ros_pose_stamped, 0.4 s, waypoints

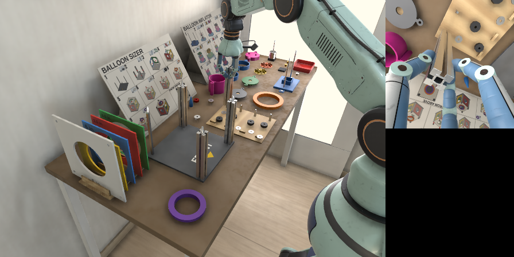R 512 -406 173, 0 0 -100, 1 100 0, 17, tips 0 -32 153, 7 5 147, -7 4 147. Base. Camera 101 562 690, 41 -68 -60, -86 -51 0
pose: {position: {x: 0.5116, y: -0.4063, z: 0.1734}, orientation: {x: 0.007, y: 1.000, z: -0.001, w: 0.002}}
gripper: {position: 0.0165}
thumb: {thumb_x: 0.0000, thumb_y: -0.0318, thumb_z: 0.1526}
index: {index_x: 0.0073, index_y: 0.0046, index_z: 0.1470}
middle: {middle_x: -0.0074, middle_y: 0.0039, middle_z: 0.1468}
base: {forward: 0.0000, left: 0.0000, turn_left: 0.000}

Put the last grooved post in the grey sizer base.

pose: {position: {x: 0.5189, y: -0.3767, z: 0.2518}, orientation: {x: 0.005, y: 1.000, z: -0.001, w: 0.001}}
gripper: {position: 0.0011}
thumb: {thumb_x: 0.0000, thumb_y: -0.0145, thumb_z: 0.1479}
index: {index_x: 0.0041, index_y: -0.0066, index_z: 0.1429}
middle: {middle_x: -0.0042, middle_y: -0.0074, middle_z: 0.1423}
base: {forward: 0.0000, left: -0.0002, turn_left: 0.000}
